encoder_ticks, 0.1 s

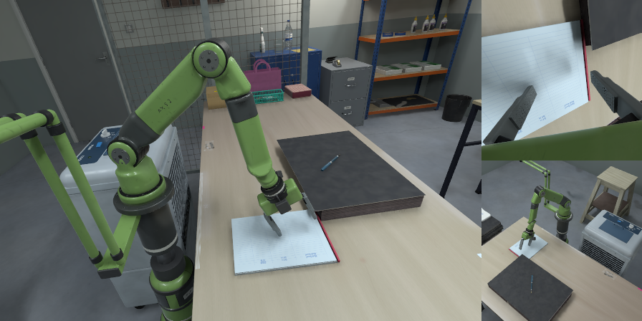R joints 14 46 122 -21 -15 105, 426 -84 54, 41 0 -91, 91 1 41, 103. Camera 254 -634 609, 5 86 -50, 99 -11 -9
2208,2576,3434,1809,1876,3240,103

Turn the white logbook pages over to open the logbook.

2165,2544,3495,2018,1872,3058,103
